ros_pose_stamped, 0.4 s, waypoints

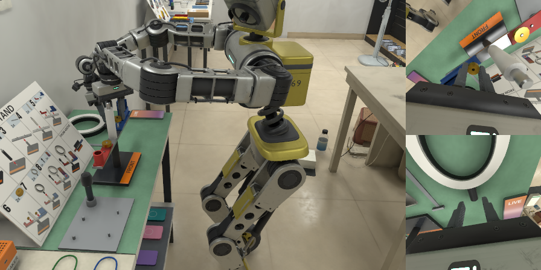R 548 -176 859, -25 5 -97, -19 -98 0, 40. L 480 41 967, 0 0 -100, 85 52 0, 25. Base. Camera 324 1006 1472, -11 -85 -52, -99 12 1
right_pose: {position: {x: 0.5480, y: -0.1756, z: 0.8591}, orientation: {x: -0.987, y: 0.095, z: 0.128, w: 0.012}}
right_gripper: {position: 0.0398}
left_pose: {position: {x: 0.4795, y: 0.0408, z: 0.9669}, orientation: {x: 0.490, y: 0.872, z: 0.000, w: 0.000}}
left_gripper: {position: 0.0250}
base: {forward: 0.0000, left: 0.0000, turn_left: 0.000}

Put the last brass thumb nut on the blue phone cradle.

right_pose: {position: {x: 0.5481, y: -0.1758, z: 0.8594}, orientation: {x: -0.987, y: 0.096, z: 0.128, w: 0.012}}
left_pose: {position: {x: 0.4787, y: 0.0403, z: 0.9637}, orientation: {x: 0.491, y: 0.871, z: -0.001, w: -0.001}}
left_gripper: {position: 0.0000}
